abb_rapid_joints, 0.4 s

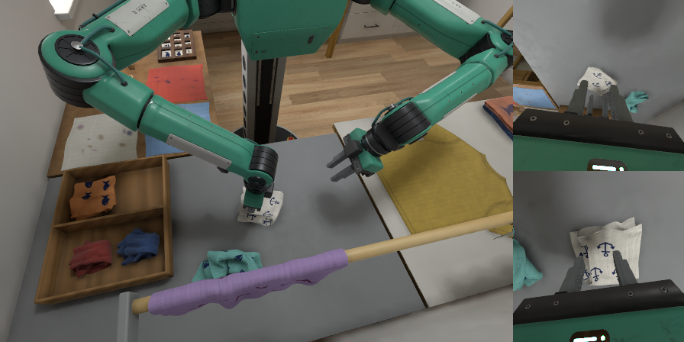R joints 95 38 -120 104 -91 66 -1, 539 -205 66, -6 -5 -100, -91 40 3, 45. L joints 79 34 -88 103 -85 63 -33, 545 22 163, -7 -47 -88, 99 -13 -1, 33. Torso joints 653. Base. Camera 826 -283 719, -50 15 -85, 24 97 3
T_ROB_R: MoveAbsJ [94.5,38.2,-120.4,104.0,-91.5,66.5,-1.4], vmax, fine, tool0;
T_ROB_R: g_MoveTo 44.5;
T_ROB_L: MoveAbsJ [78.7,34.3,-88.3,103.4,-85.0,63.0,-32.5], vmax, fine, tool0;
T_ROB_L: g_MoveTo 33.0;
Set_torso [653.1];
Set_base [0.0,0.0,0.0];

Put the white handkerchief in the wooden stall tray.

T_ROB_R: MoveAbsJ [90.5,37.3,-119.0,97.6,-90.9,62.5,-6.6], vmax, fine, tool0;
T_ROB_R: g_MoveTo 47.7;
T_ROB_L: MoveAbsJ [78.7,34.3,-88.3,103.4,-85.0,63.0,-32.4], vmax, fine, tool0;
